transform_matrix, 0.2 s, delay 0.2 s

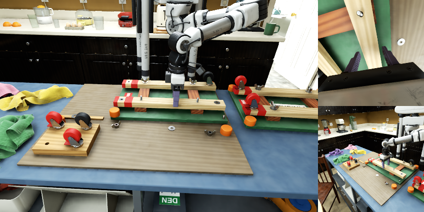R 609 -112 877, -1 0 -100, 97 -25 -1, 64. Base. Camera 1240 -329 1263, -82 19 -54, 22 98 2
matrix: 0.253 0.967 -0.015 0.609 0.967 -0.253 0.001 -0.112 -0.003 -0.014 -1.000 0.877; gripper: 0.064
base: 0.000 0.000 0.000

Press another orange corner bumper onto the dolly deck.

matrix: 0.388 0.922 -0.012 0.607 0.922 -0.388 0.002 -0.155 -0.002 -0.012 -1.000 0.923; gripper: 0.055
